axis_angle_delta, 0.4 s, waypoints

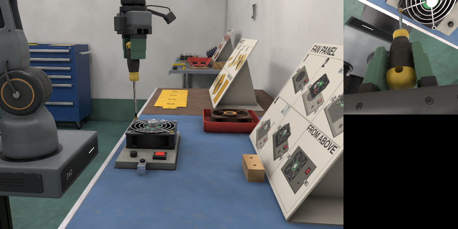R 335 56 234, 0 -1 -100, 62 -78 1, 31. Base. Camera 503 -768 288, -8 97 -25, 100 9 1

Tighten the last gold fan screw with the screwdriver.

position: -0.1 -0.1 -0.4; rotation: 0.02 -0.01 -1.00 25.3; gripper: 2.2
base: 0.0 0.0 0.0
